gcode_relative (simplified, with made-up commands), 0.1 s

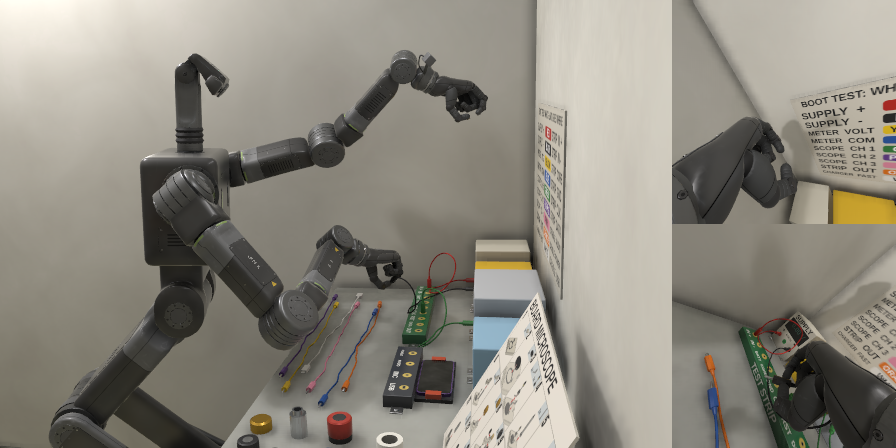R 498 25 844, 38 9 -92, 80 47 38, 0, tips 17 36 106, 19 57 107, 6 45 62, -10 42 56, -22 42 51. L 724 54 1258, 38 -20 -90, -91 -26 -33, 8, tips 18 -30 106, 18 -64 108, 6 -43 74, -10 -40 66, -22 -39 59. Base. Camera 267 -1493 1339, 6 98 -21, 100 -7 -5

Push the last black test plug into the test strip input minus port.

T1 G91 G1 X4.9 Y6.2 Z1.0 A-2.2 B-2.1 C2.7 S0.4
T2 G91 G1 X-0.1 Y0.3 Z0.1 A0.0 B0.0 C0.0 S8.7
